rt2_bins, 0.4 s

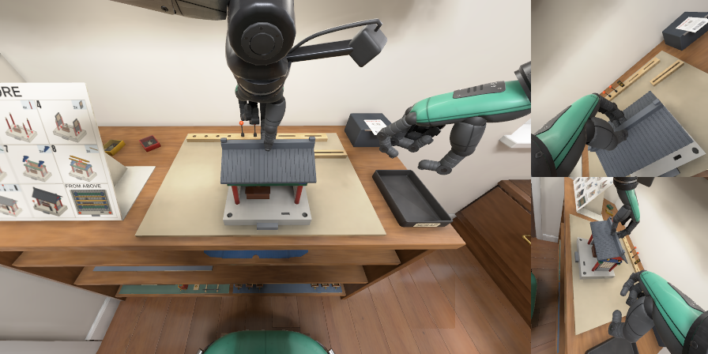R 417 -236 187, 0 1 -100, 64 77 1, 17, tips 17 25 107, 17 70 108, 6 44 74, -10 40 66, -21 39 59. L 484 -5 186, -2 3 -100, -100 0 2, 7, tips 15 -36 124, 24 -58 125, 7 -58 125, -10 -43 56, -22 -42 51. Base. Head 0 33. Camera 196 0 390, 68 0 -73, 0 -100 0

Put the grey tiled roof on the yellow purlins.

0 128 128 128 128 128 128 210 128 128 128 128 128 128 128 128 128 128 128 128 128 128 128 128 129 122 128 128 128 255 128 128 128 128 128 128 128 128 128 128 128 128 128 128 128 128 128 128 128 128
